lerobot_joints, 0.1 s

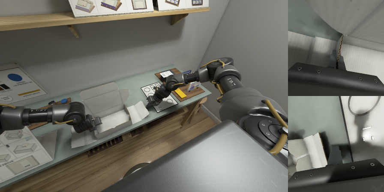R joints 81 50 -115 103 -32 -7 -41, 521 -257 19, 25 41 -88, 1 -91 -42, 0. L joints 86 17 -121 105 -58 -39 -4, 536 148 20, 46 1 -89, 2 -100 0, 2. Torso joints 776. Base. Head -25 48. Camera 117 -34 651, 61 -28 -74, -42 -91 0
{"right_j1.pos": 80.9, "right_j2.pos": 50.1, "right_j3.pos": -114.7, "right_j4.pos": 103.0, "right_j5.pos": -31.7, "right_j6.pos": -7.4, "right_j7.pos": -41.3, "right_grip.pos": 0, "left_j1.pos": 86.1, "left_j2.pos": 17.5, "left_j3.pos": -121.1, "left_j4.pos": 105.3, "left_j5.pos": -57.8, "left_j6.pos": -38.9, "left_j7.pos": -3.8, "left_grip.pos": 2, "t1.pos": 776.2, "forward.pos": 0.0, "left.pos": 0.0, "turn_left.pos": 0.0, "pan.pos": -24.8, "tilt.pos": 48.2}

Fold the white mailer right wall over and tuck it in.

{"right_j1.pos": 80.8, "right_j2.pos": 49.5, "right_j3.pos": -114.6, "right_j4.pos": 102.2, "right_j5.pos": -31.8, "right_j6.pos": -7.0, "right_j7.pos": -41.2, "right_grip.pos": 0, "left_j1.pos": 85.2, "left_j2.pos": 17.5, "left_j3.pos": -121.4, "left_j4.pos": 103.4, "left_j5.pos": -56.0, "left_j6.pos": -38.2, "left_j7.pos": -6.2, "left_grip.pos": 0, "t1.pos": 775.4, "forward.pos": 0.0, "left.pos": 0.0, "turn_left.pos": 0.0, "pan.pos": -24.8, "tilt.pos": 48.2}
